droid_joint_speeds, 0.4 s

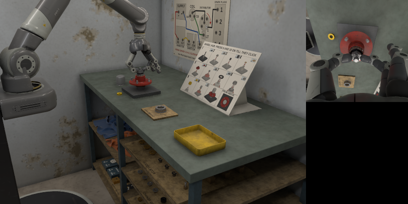R joints -13 34 -1 87 -18 70 -5, 654 127 121, 0 0 -100, 100 -4 0, 20, tips 0 -25 158, 30 95 176, 0 19 159, -30 97 175. Torso joints 660. Base. Camera -48 -1168 484, 48 80 -35, 85 -52 -1

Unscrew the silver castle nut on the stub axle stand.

[0.31, 0.01, 0.43, 0.01, -0.27, 0.00, -1.84, 0.96, 0.000, 0.000, 0.000, 0.000, 0.000, 0.000, 0.000, 0.000, 0.000, 0.000, 0.000, 0.000, 0.000, 0.000, 0.000, 0.000]
